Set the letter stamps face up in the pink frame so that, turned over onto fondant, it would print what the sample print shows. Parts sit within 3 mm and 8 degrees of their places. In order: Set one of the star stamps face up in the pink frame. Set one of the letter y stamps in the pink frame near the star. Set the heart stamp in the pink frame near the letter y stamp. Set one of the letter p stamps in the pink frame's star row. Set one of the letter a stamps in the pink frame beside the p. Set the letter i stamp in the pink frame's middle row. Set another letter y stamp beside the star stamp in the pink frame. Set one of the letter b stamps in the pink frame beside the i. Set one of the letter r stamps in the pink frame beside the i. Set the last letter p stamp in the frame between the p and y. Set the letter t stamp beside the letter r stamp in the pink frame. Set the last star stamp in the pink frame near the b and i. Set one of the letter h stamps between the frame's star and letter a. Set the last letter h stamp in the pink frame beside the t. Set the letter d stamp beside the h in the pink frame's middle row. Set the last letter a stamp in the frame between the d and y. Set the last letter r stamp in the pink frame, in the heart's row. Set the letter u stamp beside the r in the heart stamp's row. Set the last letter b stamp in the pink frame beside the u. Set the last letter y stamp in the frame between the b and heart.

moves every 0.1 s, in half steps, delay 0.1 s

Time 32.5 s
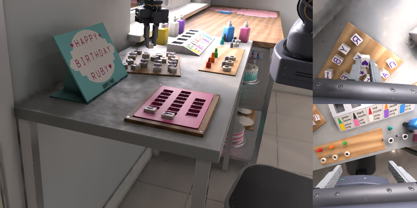C523 R576521585500600500548500588110e650439597 L494572544500600500583500556019e541469496

L521484406499418498500
L521486401500414500500
L520488404500416500500
L520492404500414500500
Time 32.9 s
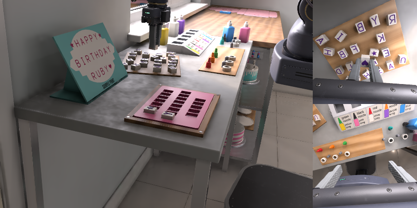C523 R576520585500600500548500588110e650439597 L498569525500600500537500593019e548460487

L522496403500414500500
L522498403500414500500
L520498404500416500500
L519498402499414498500
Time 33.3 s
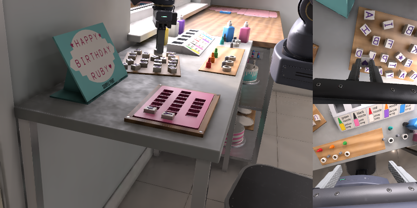C523 R576520585500600500548500588110e650439597 L502568504500600500476500597019e554454481

L522498403499414498500
L521498406500416500500
L521498406498416501500
L521498406498416501500
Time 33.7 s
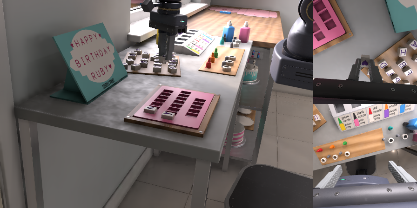C523 R576520585500600500548500588110e650439597 L506568484500600500423500564019e558451476

L521498406500416500500
L520498404500416500500
L519500402500414500500
L520502404500414500500
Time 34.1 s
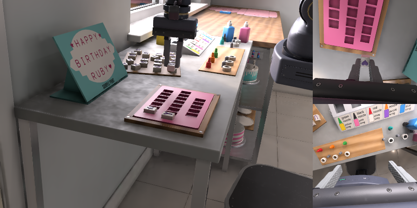C523 R576520584500600500548500588110e650439597 L510568464500600500400500507019e560450472

L522504403498414501500
L521506406498416501500
L520508404500414500500
L520512404500416500500
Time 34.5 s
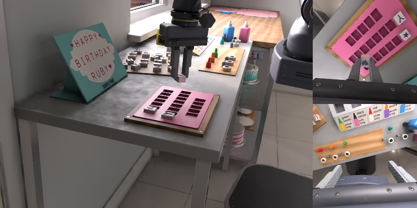C523 R576520584500600500548500588110e650439597 L514569444500600500415500447019e558452468

L520514408500420500500
L519516420498428501500e478524475
L516516435498444501500
L510516459498464501500
